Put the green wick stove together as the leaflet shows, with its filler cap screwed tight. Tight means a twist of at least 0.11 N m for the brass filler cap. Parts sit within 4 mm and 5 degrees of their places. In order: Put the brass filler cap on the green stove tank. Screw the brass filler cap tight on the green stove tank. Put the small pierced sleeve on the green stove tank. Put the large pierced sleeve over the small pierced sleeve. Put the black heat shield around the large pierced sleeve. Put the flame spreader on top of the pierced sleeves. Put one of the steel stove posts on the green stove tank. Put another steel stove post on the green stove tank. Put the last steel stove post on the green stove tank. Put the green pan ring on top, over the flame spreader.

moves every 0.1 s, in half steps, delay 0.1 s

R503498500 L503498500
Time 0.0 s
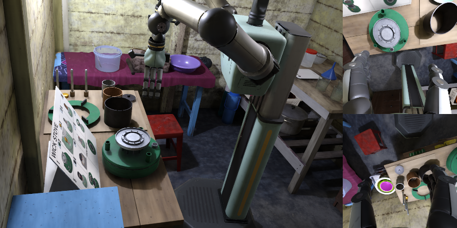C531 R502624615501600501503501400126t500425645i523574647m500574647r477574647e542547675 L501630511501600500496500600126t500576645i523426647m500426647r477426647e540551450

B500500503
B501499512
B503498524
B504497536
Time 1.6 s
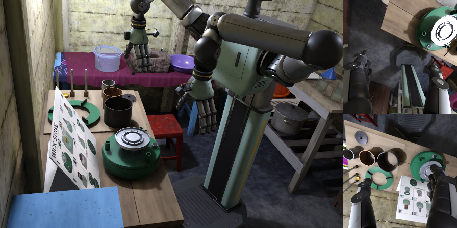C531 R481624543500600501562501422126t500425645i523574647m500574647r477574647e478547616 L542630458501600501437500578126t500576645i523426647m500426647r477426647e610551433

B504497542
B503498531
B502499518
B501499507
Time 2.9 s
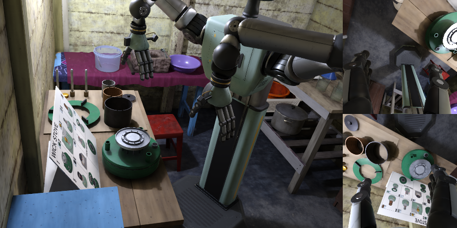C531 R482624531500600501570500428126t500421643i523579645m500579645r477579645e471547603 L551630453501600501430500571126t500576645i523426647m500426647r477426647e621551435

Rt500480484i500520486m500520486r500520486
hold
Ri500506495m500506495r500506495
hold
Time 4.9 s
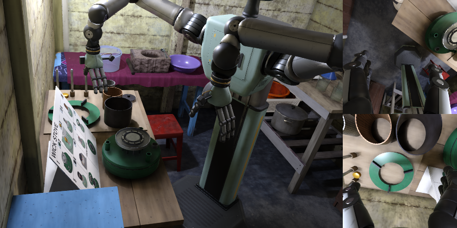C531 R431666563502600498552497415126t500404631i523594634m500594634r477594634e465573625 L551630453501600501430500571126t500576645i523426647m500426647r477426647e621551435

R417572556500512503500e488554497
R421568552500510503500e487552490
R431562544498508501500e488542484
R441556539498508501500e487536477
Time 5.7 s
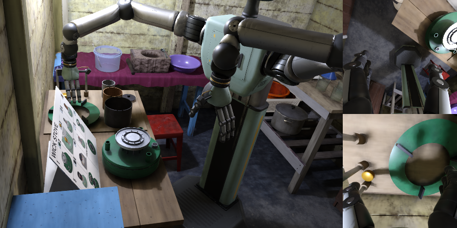C531 R403691581502600497542497409126t500404631i523595634m500595634r477595634e461590618 L551630453501600501430500571126t500576645i523426647m500426647r477426647e621551435

R490522510
R495512504
hold
hold
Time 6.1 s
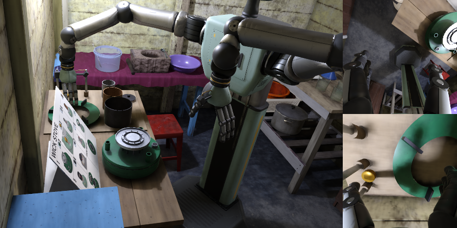C531 R401695582501600497542497409126t500404631i523595634m500595634r477595634e460592617 L551630453501600501430500571126t500576645i523426647m500426647r477426647e621551435

hold
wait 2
R506496498
hold
hold
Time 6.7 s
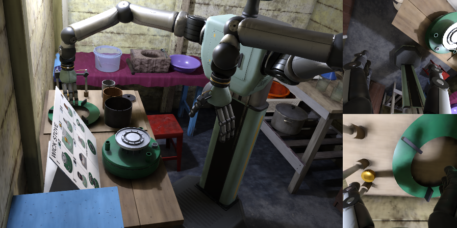C531 R401695582501600497542497409126t500404631i523595634m500595634r477595634e460592617 L551630453501600501430500571126t500576645i523426647m500426647r477426647e621551435

R504496502
hold
R501498502
R497506510500502500500
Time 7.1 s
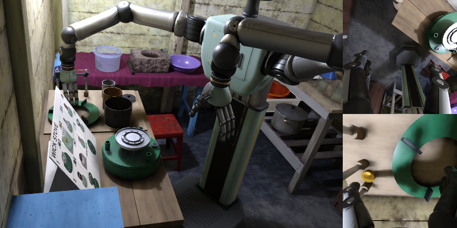C531 R401695582501600497542497409126t500404631i523595634m500595634r477595634e460592617 L551630453501600501430500571126t500576645i523426647m500426647r477426647e621551435

R496514521
R495522527
R498524527
R502528522
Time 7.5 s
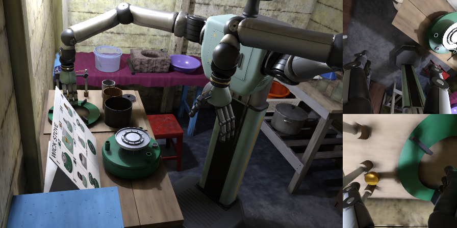C531 R400700587501600497541497409126t500404631i523595634m500595634r477595634e460594618 L551630453501600501430500571126t500576645i523426647m500426647r477426647e621551435

R500528513
R502524506
R503516498
R504508492
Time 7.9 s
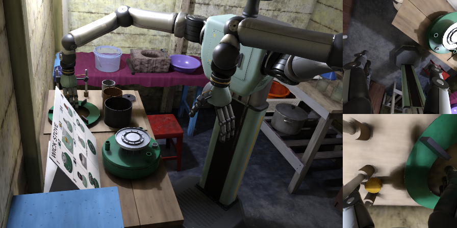C531 R400705588501600497541497409126t500404631i523595634m500595634r477595634e460597617 L551630453501600501430500571126t500576645i523426647m500426647r477426647e621551435

R504502486
R505498481
R505496478
R504496476
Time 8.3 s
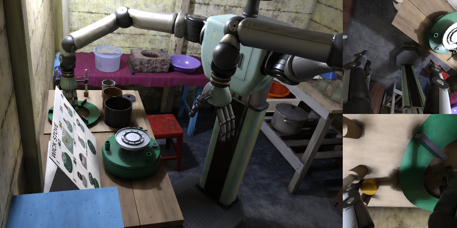C531 R400706585501600497541497409126t500404631i523595634m500595634r477595634e460598615 L551630453501600501430500571126t500576645i523426647m500426647r477426647e621551435

R504498476
R506498475
R505498478
R505496483
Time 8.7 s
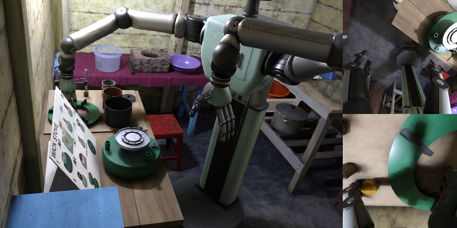C531 R401706579501600497541497409126t500404631i523595634m500595634r477595634e459598612 L551630453501600501430500571126t500576645i523426647m500426647r477426647e621551435

R503496488
R504496492
hold
hold
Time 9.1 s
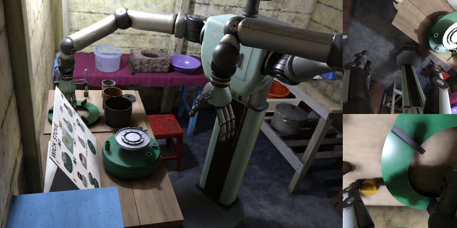C531 R401706578501600497541497409126t500404631i523595634m500595634r477595634e459598611 L551630453501600501430500571126t500576645i523426647m500426647r477426647e621551435

hold
R501484502t500505504i500497501m500497501r500497501
R501470504t500508506i500494504m500494504r500494504
R501456504500502500500t500511508i500491506m500491506r500491506
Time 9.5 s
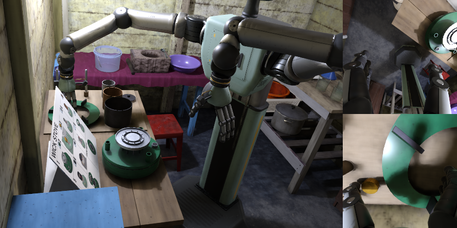C531 R401703578501600497541497409126t500407634i523592635m500592635r477592635e459597612 L551630453501600501430500571126t500576645i523426647m500426647r477426647e621551435

R502450503500506500500t500512508i500489507m500489507r500489507
R501450502502520499500t500512508i500488508m500488508r500488508
R501454502502536499500t500512507i500488507m500488507r500488507
R501464502502556499500t500511505i500489506m500489506r500489506e500490500
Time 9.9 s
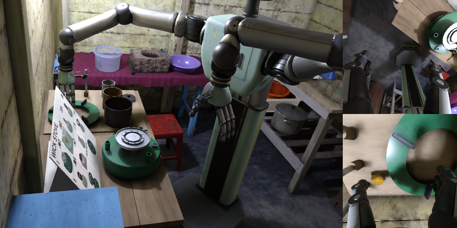C531 R400693578501600498527497404126t500419642i523580643m500580643r477580643e460593615 L551630453501600501430500571126t500576645i523426647m500426647r477426647e621551435

R501476507502572499500t500511503i500489504m500489504r500489504e498496501
R499486508502582499500i500489502m500489502r500489502e496502498
R496492511502588499500t500504500i500490500m500490500r500490500
R494498512500590500500i500490500m500490500r500490500
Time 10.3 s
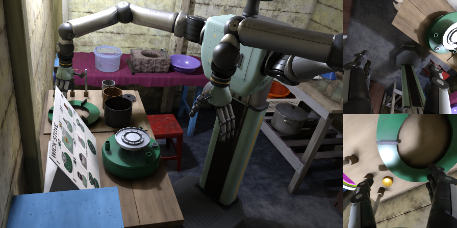C531 R399690580500600499468499405119t500430645i523566647m500566647r477566647e460593616 L551630453501600501430500571126t500576645i523426647m500426647r477426647e621551435

R492500516500590500500t500502500i500490500m500490500r500490500
R490502520502586499500t500505500i500489500m500489500r500489500
R489504521502578499500t500509500i500489500m500489500r500489500
R487504523500564500500t500511500i500489500m500489500r500489500
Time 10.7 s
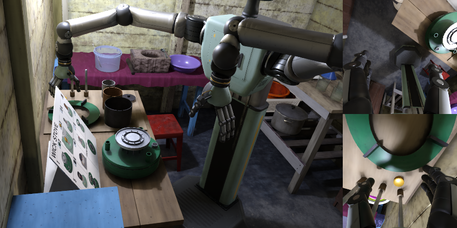C531 R397691584500600500417500444102t500434645i523554647m500554647r477554647e460596615 L551630453501600501430500571126t500576645i523426647m500426647r477426647e621551435

R487504526500554500500t500511500i500489500m500489500r500489500
R490504523500540500500t500510500i500488500m500488500r500488500
R494504518500526500500t500510500i500489500m500489500r500489500
R497502510500512500500t500510500i500488500m500488500r500488500
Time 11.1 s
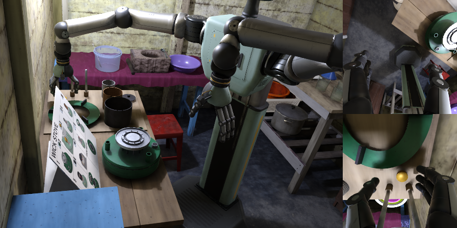C531 R394692589500600500404500472078t500445645i523541647m500541647r477541647e459598613 L551630453501600501430500571126t500576645i523426647m500426647r477426647e621551435

Rt500511500i500490500m500490500r500490500
R503496500501500502500t500511500i500495500m500495500r500495500
Rt500511500i500496500m500496500r500496500
Rt500510500
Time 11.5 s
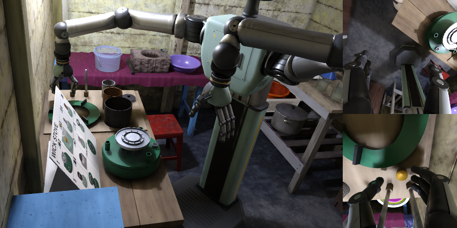C531 R393692589500600500404500474059t500456646i523533647m500533647r477533647e459598613 L551630453501600501430500571126t500576645i523426647m500426647r477426647e621551435

Rt500510500
Rt500503499i500497499m500497499r500497499
Rt500513497i500492498m500492498r500492498
R502500499t500502500i500500499m500500499r500500499
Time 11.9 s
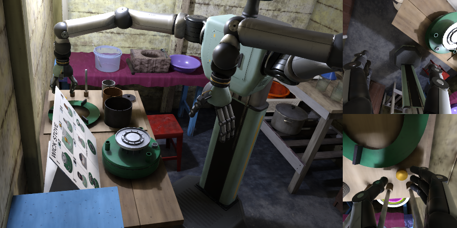C531 R393692589500600500404500474047t500464645i523529646m500529646r477529646e459598613 L551630453501600501430500571126t500576645i523426647m500426647r477426647e621551435

R497512500t500504499i500499500m500499500r500499500
R494528502t500499501i500504501m500504501r500504501
R497540502
R500542500500500500500
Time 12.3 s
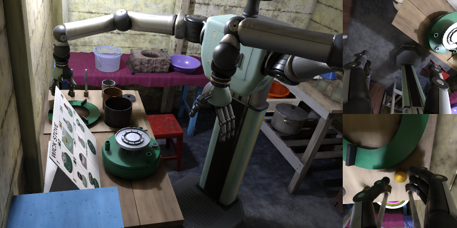C531 R392698589500600500404500474045t500467645i523530646m500530646r477530646e459601609 L551630453501600501430500571126t500576645i523426647m500426647r477426647e621551435

R503532500e497516477
R504520499
R503506500
R504500502
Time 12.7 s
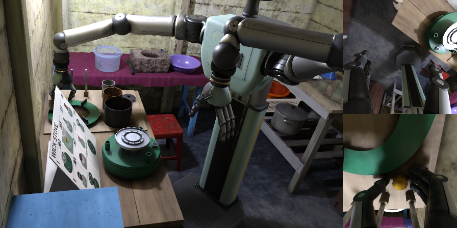C531 R392704590501600500404501474046t500467645i523530646m500530646r477530646e459604606 L551630453501600501430500571126t500576645i523426647m500426647r477426647e621551435

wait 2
Rt500502500i500498500m500498500r500498500
Rt500506500i500495500m500495500r500495500
Rt500509500i500491500m500491500r500491500
Rt500508500i500493500m500493500r500493500
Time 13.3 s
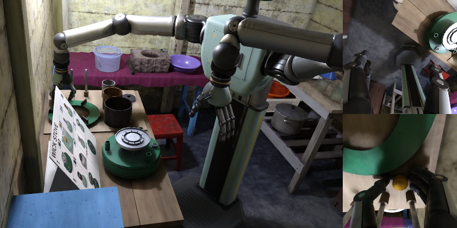C531 R392704590500600500404500474041t500470645i523528646m500528646r477528646e459604607 L551630453501600501430500571126t500576645i523426647m500426647r477426647e621551435

Rt500504499i500498500m500498500r500498500
Rt500501500i500499500m500499500r500499500
Rt500503500i500497500m500497500r500497500
Rt500503500i500499500m500499500r500499500
Rt500508498i500496499m500496499r500496499
Rt500512496i500495498m500495498r500494498
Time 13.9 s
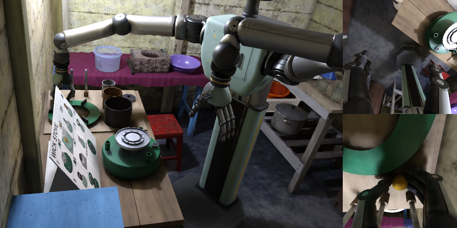C531 R392704590500600500404500474028t500477645i523521646m500522647r477522647e459604607 L551630453501600501430500571126t500576645i523426647m500426647r477426647e621551435

Rt500510497i500496499
Rt500510497i500496499m500493498r500493498
Rr500492498
Ri500498500
Ri500498500r500491498
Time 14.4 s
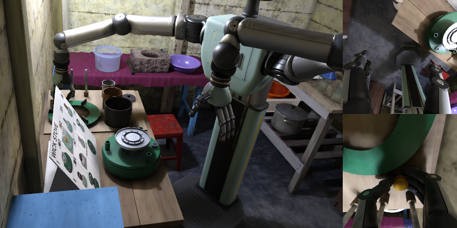C531 R392704590500600500404500474024t500479644i523516645m500521646r477522646e459604607 L551630453501600501430500571126t500576645i523426647m500426647r477426647e621551435

Rt500510497m500492499 L503498500
R504488499e500494490 L503490500e497492500
R504474499i500499500e500480490 L503476500e497478500
R503460500m500492498e498466491 L503462500e497464500
R504450502e498458494 L506452501e497458502
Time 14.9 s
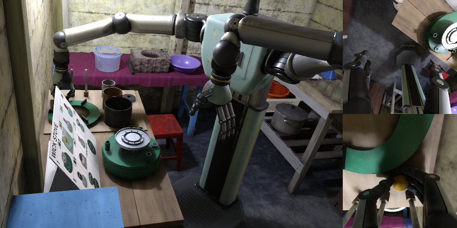C531 R392700589500600500404500474024t500479644i523515645m500521647r477522647e459599607 L551627453501600501430500571126t500576645i523426647m500426647r477426647e621547435

R506446501e499456496 L504448499e497456502
R506450501e499458493 L503452500e496458501
R503454500e500462490 L503458500e494458499
R503454500e499460488 L503458500e496458501
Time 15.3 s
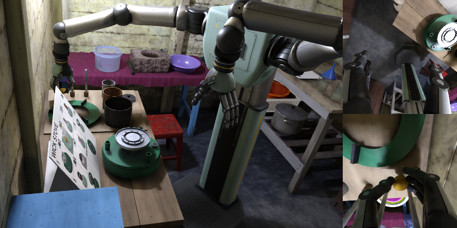C531 R392690590500600500404500474024t500479644i523514645m500521647r477522647e459589607 L551616453501600501430500571126t500576645i523426647m500426647r477426647e621537435

R504456499e498460491 L503458500e496458501
R504456499e498462491 L503458500e496460501
R504458502e498464491 L503458500e497462500
R506460501e500466490 L503462500e496464498
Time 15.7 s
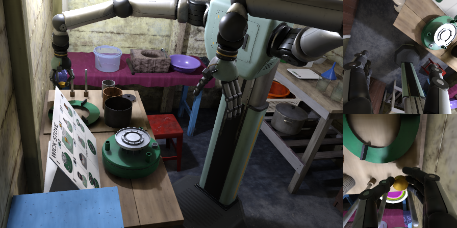C531 R392681589500600500404500474024t500479644i523514645m500521647r477522647e459580607 L551607453501600501430500571126t500576645i523426647m500426647r477426647e621528435

R504460499e499464488 L504462499e496462498
R503466500e499468486 L504468499e496464498
R504478499e499480486 L504480499e496476498
hold
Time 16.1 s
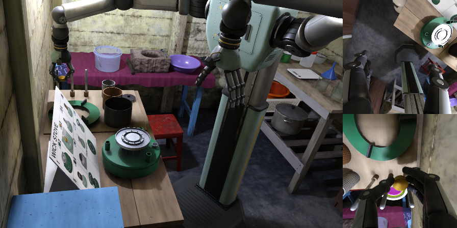C531 R392673590500600500404500474024t500479644i523514645m500521647r477522647e459573607 L551600453501600501430500571126t500576645i523426647m500426647r477426647e621521435

hold
R503496500
hold
L504498502
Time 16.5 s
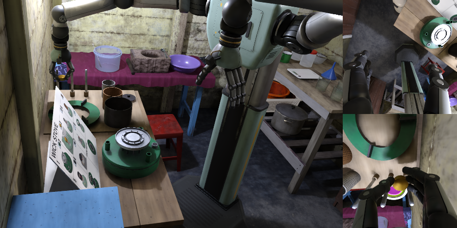C531 R392673590500600500404500474024t500479644i523514645m500521647r477522647e459573607 L551599453501600501430500571126t500576645i523426647m500426647r477426647e621521435

R512494496500498500500 L501498504
R524492486500494500500 L492496509501502502500e488490507
R537490476500490500500 L483500514502502503500e483484511
R551490465500484500500 L475508520502504503500e477482513
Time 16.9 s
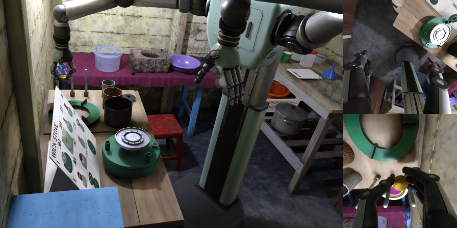C531 R396673587501600500405501470024t500479644i523514645m500521647r477522647e459571612 L548599455500600501431499572126t500576645i523426647m500426647r477426647e620519436

R567490455500476500500 L470518524504506505500e470490511
R579488442500468500500 L466524524507506505500
R592486433500460500500 L461530525508506507500
R601486428500452500500 L458534528506508508500
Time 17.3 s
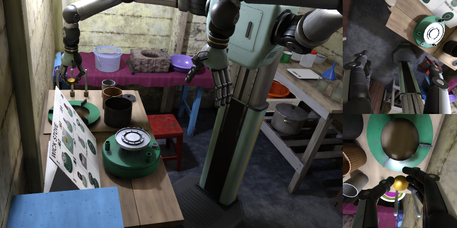C531 R412671575500600501414500448024t500479644i523514645m500521647r477522647e461569621 L540605460497600505434494575126t500576645i523426647m500426647r477426647e613519437

R606486424499444498500e500490503 L456536532509510508500
R609488422499438498500e496488488 L453540534510512510500
R609488425499436498500 L453544534511514511500
R607490426500434500500 L450546534513514510500
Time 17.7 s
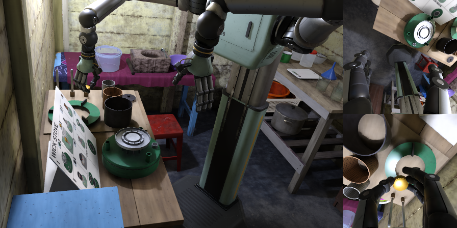C531 R435668559500600500446500416024t500479644i523514645m500521647r477522647e461567621 L529614468491599513442485580126t500576645i523426647m500426647r477426647e605525435

R609492422500432500500 L449548535513516510500
R607492423502430499500 L447550536514516512500
R609492422502428499500e484496428 L447552536516516510500
R607494423500430500500e487496421 L448552534516516510500
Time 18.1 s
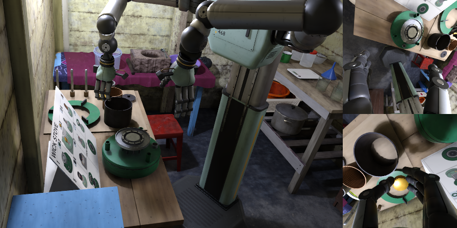C531 R458667542500600500496500400024t500479644i523514645m500521647r477522647e459567609 L517625475487596525453472584126t500576645i523426647m500426647r477426647e595534435

R609494425499432498500e490500413 L450552534516516510500
R609496425499434498500e496506401 L450550534517516509500
R607500426500438500500e501508392 L452550533516514508500
R610502423500440500500m500491497r500490497e509492379 L454552532513512507500
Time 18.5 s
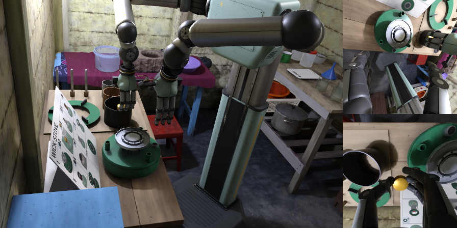C531 R481667526500600500544500410024t500479644i523514645m500521647r477522647e458567589 L505636483485591538465459584126t500576645i523426647m500426647r477426647e585545436

R605504427500444500500e517482377 L458552531513512507500
R596506432500452500500 L459548529512512506500
R585512443500462500500 L464546526509510505500
R576514445499468498500t500512496m500493498r500493498 L465542530509508505500
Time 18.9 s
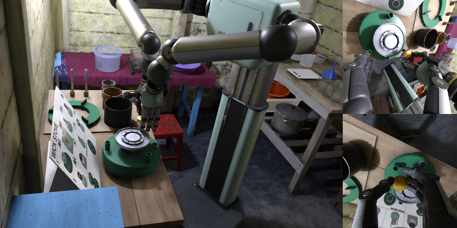C531 R502669512500600500574500432024t500479644i523514645m500521647r477521647e463567565 L496648489486587548474450583126t500574646i523426647m500426647r477426647e576555440

R561518457502476499500 L470542524507506502500
R546522468500482500500 L477538516504504502500
R532524480500486500500 L484534512504504502500
R519524488500492500500 L490530510
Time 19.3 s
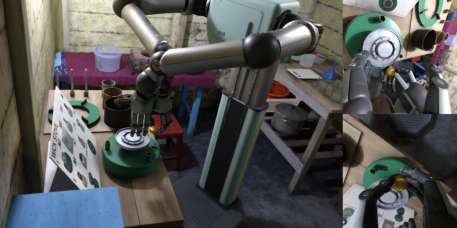C531 R512674504500600501583500444024t500479644i523514645m500521647r477522647e468571553 L490656493487584552479446581126t500575645i523426647m500426647r477426647e569562445

R509518495498496501500 L495522507501502502500
hold
hold
hold
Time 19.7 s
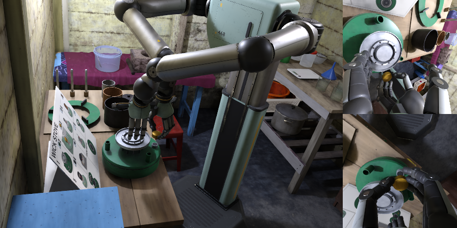C531 R513677504500600500584500446024t500479644i523514645m500521647r477522647e469572552 L489659493487584553480445581126t500575645i523426647m500426647r477426647e568564446

hold
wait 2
R500500503 L503498500
L503496500
hold
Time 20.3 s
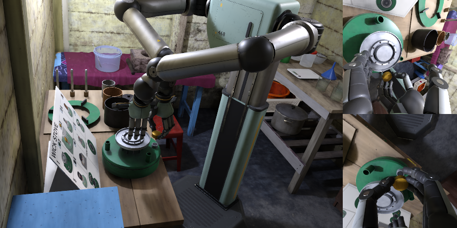C531 R513677504500600500584500446024t500479644i523514645m500521647r477522647e469573552 L489659493487584553480446581126t500575645i523426647m500426647r477426647e568564446

hold
hold
R503516500500498500500e503504495 L506520518500498500500
R502536499500496500500 L510540533500496500500
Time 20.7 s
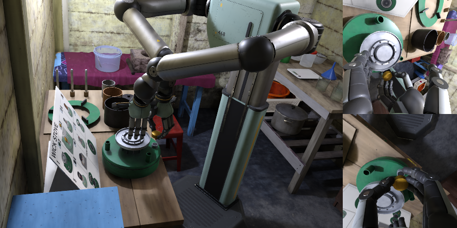C531 R513678504500600500584500446024t500479644i523514645m500521647r477522647e469573552 L489661494487584553479446581126t500575645i523426647m500426647r477426647e568565446

R502540499 L510540525
R501534502 L503530508
R501528502 L501526502
R502520503 L501522502
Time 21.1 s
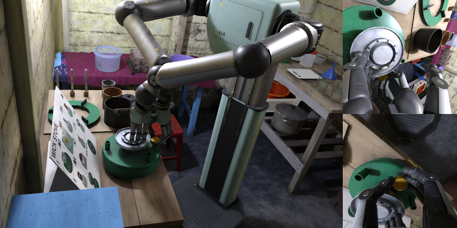C531 R513686504500600500585500447024t500479644i523514645m500521647r477522647e471578551 L490668497486584552478446581126t500575645i523426647m500426647r477426647e567569447

R503514500 L502524503
R500514500500506500500 L502530503
R500510497499536498500t500510497r500492498 L502534503
R503506495500570497500 L502536503m500496499
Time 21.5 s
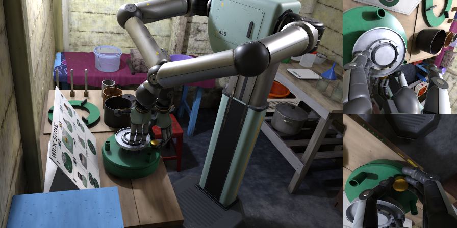C531 R513688503500600500579500438022t500480644i523514645m500520646r477522647e471580551 L490669497486586549477449583126t500575645i523427647m500431648r477426647e566569448

R505506493502586499500e506524501 L502534506m500494499
R504504492502590499500m500495499e506522501 Lm500491498
R501504492500590500500e504524505 Lm500490498
R499504493500582500500 L502532509m500488497
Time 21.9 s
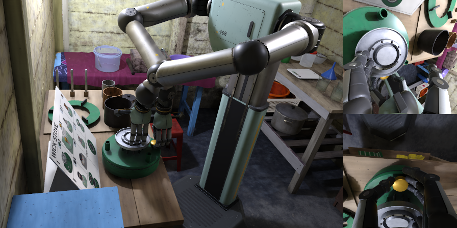C531 R515689501500600500525500403023t500480644i523514645m500520646r477522647e472585552 L490669496486587547477451584125t500576645i523426647m500433649r477426647e565569449

R498504497502552499500 Lm500486496
Lm500485495
Lm500485494
Lm500484493
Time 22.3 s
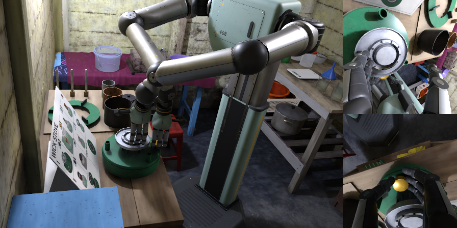C531 R515689501500600500502500400023t500480644i523514645m500520646r477522647e473587552 L490669497487587547477451584126t500576645i523426647m500431649r477426647e565569449

Rt500507498m500496499r500494499 Lm500483492
Rt500502499m500499500r500498500 Lm500483492
Rt500499500m500501500r500501500 Lm500482492
Ri500501500 Lm500482492
Rt500499500i500502500 L502532503515502503500m500481491
R498502501t500499500m500501500r500500499
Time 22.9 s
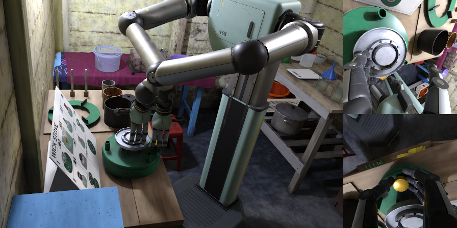C531 R515689501500600500502500400026t500479644i523515645m500522647r477524647e473588552 L490669497487587547477451584126t500575645i523426647m500430648r477426647e565569449

Rt500496500i500504500m500502500r500502500 Lm500480491
Rt500492500i500510501m500507500r500506500 Lm500480491
Ri500511501m500508500r500507500
Ri500509501m500505500r500505500 Lm500480490
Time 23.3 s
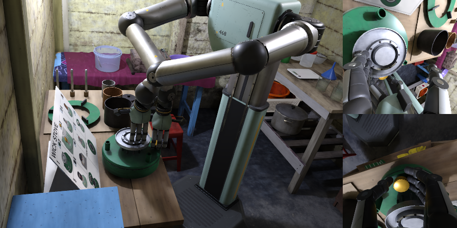C531 R515689501500600500502500400037t500473644i523523646m500527647r477529647e473588552 L490669497486587547476451584126t500575645i523425646m500429647r477426647e565569449

Rm500501500r500501500 Lm500479490
Ri500503501r500498500 Lm500479489
R502500499500492500500 Lm500478489
R515500503500454500500 L506528501
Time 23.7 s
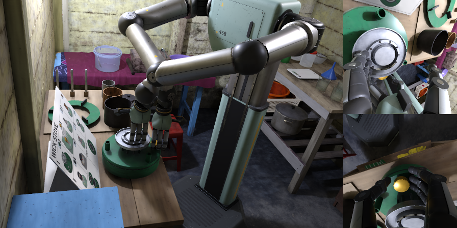C531 R515689501500600500505500400041t500471644i523528647m500529647r477530647e473588552 L490669497486587547476451584126t500576645i523425646m500428647r477426647e565569449

R530498509500410500500e505480481 L506524501i500502501m500478489
R525498529500388500500e495470491 L504520499m500478489
R506500549500386500500e483470514 L504518499m500478489
R470500552500386500500e470466536 L504518499
